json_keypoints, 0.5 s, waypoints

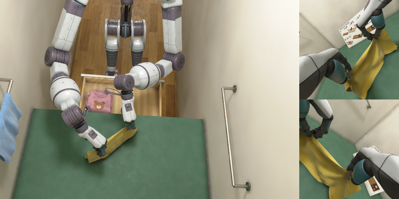R 789 -156 944, 25 3 -97, 59 78 18, 0, tips 20 51 152, 29 67 155, 6 69 153. L 647 7 942, 15 13 -98, -96 -22 -18, 0, tips 24 -55 152, 30 -74 154, 6 -67 155. Base. Camera 1227 -76 2385, -45 13 -88, 6 99 11
{"right": {"points": [759.1, -159.7, 1060.2, 783.2, -163.5, 942.3, 795.1, -147.8, 945.9], "thumb": [19.6, 51.4, 151.6], "index": [28.6, 67.2, 154.8], "middle": [6.3, 69.1, 152.8]}, "left": {"points": [628.3, -8.3, 1059.3, 637.3, 4.6, 939.9, 656.5, 8.9, 943.5], "thumb": [23.6, -54.6, 151.7], "index": [30.0, -74.4, 153.7], "middle": [5.9, -67.3, 154.7]}, "base": [0.0, 0.0, 0.000]}

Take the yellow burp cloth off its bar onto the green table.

{"right": {"points": [790.5, -132.0, 1024.3, 813.1, -138.0, 906.2, 825.3, -122.1, 909.5], "thumb": [24.7, 72.8, 142.8], "index": [29.1, 49.4, 147.6], "middle": [6.6, 64.9, 150.8]}, "left": {"points": [660.0, 18.2, 1024.1, 666.9, 30.1, 904.5, 686.2, 34.4, 907.7], "thumb": [24.5, -74.0, 143.2], "index": [29.4, -61.5, 149.3], "middle": [6.2, -58.8, 150.6]}, "base": [0.0, 0.1, 0.001]}
